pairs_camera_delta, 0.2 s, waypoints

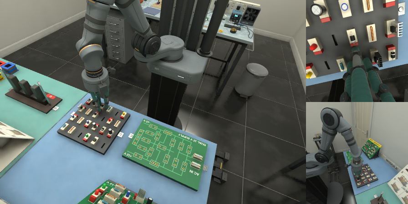R -244 19 805, -9 67 73, -99 3 -15, 27. Base. Camera 1466, 9 -67 -73

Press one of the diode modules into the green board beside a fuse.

position x=-1 y=+4 z=+4 rotation rx=-0.1 ry=-0.1 rz=+0.1 | base forward=+0 left=+0 turn_left=+0.0
